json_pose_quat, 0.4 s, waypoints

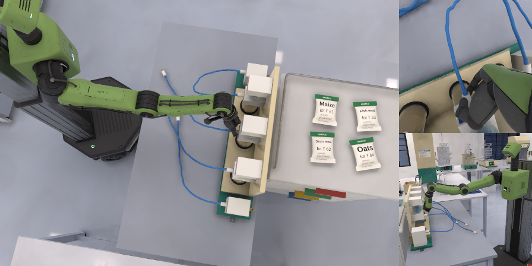R 699 -441 169, 31 -74 -60, 7 65 -76, 1, tips 23 37 105, 18 60 107, 6 45 62, -10 43 56. Base. Camera 488 -712 1533, 4 22 -97, 97 -23 -1
{"arm": {"position": [0.699, -0.441, 0.169], "rotation": [0.155, -0.035, 0.894, -0.419], "gripper": 0.001, "thumb": [0.023, 0.037, 0.105], "index": [0.018, 0.060, 0.107], "middle": [0.006, 0.045, 0.062], "ring": [-0.010, 0.043, 0.056]}, "base": [0.000, 0.000, 0.000]}

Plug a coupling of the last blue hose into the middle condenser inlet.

{"arm": {"position": [0.696, -0.439, 0.169], "rotation": [0.157, -0.036, 0.891, -0.425], "gripper": 0.000, "thumb": [0.021, 0.057, 0.092], "index": [0.023, 0.039, 0.094], "middle": [0.006, 0.045, 0.063], "ring": [-0.010, 0.044, 0.055]}}
